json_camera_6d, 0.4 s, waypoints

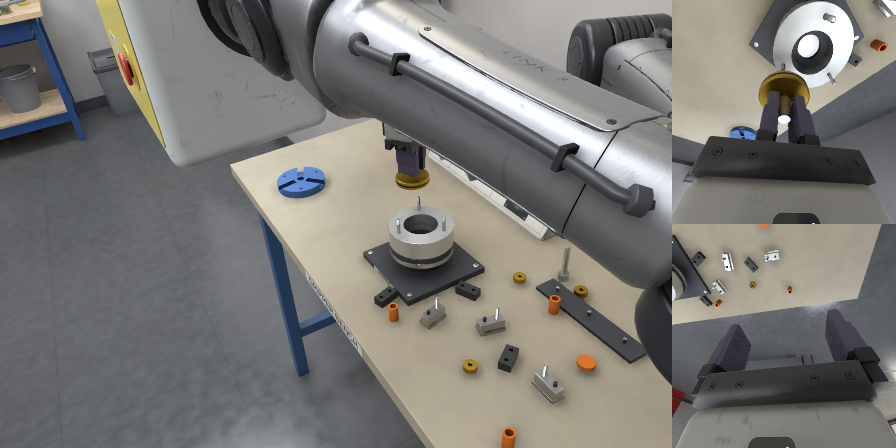R 269 -4 578, 11 81 57, 46 47 -75, 94. L 138 -109 995, 11 81 58, -54 54 -65, 16. Base. Camera 698, -11 -81 -58
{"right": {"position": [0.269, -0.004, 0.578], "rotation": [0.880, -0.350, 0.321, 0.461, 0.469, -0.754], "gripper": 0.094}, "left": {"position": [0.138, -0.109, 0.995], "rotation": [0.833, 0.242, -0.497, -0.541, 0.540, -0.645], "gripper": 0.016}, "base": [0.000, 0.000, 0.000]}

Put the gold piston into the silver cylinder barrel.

{"right": {"position": [0.269, -0.005, 0.578], "rotation": [0.880, -0.350, 0.320, 0.460, 0.470, -0.753], "gripper": 0.094}, "left": {"position": [0.149, -0.051, 0.978], "rotation": [0.833, 0.242, -0.498, -0.542, 0.538, -0.646], "gripper": 0.000}, "base": [0.000, 0.000, 0.000]}
